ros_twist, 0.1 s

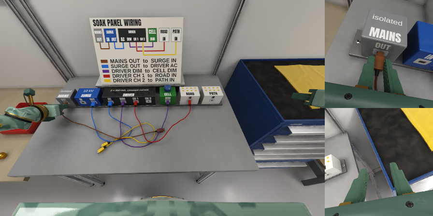R 426 -488 235, 74 -15 -65, -19 -98 0, 40. L 531 500 56, 77 3 -64, 3 -100 -1, 17. Base. Head 0 52. Camera 123 0 562, 62 0 -79, 0 -100 0

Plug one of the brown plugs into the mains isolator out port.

right_twist: {linear: {x: 0.000, y: 0.000, z: 0.000}, angular: {x: 0.00, y: 0.00, z: 0.00}}
right_gripper: {position: 0.040}
left_twist: {linear: {x: 0.025, y: 0.010, z: -0.007}, angular: {x: 0.00, y: 0.00, z: 0.00}}
left_gripper: {position: 0.000}
cmd_vel: {linear: {x: 0.000, y: 0.000}, angular: {z: 0.00}}
head: {pan: 0.00, tilt: 0.00}
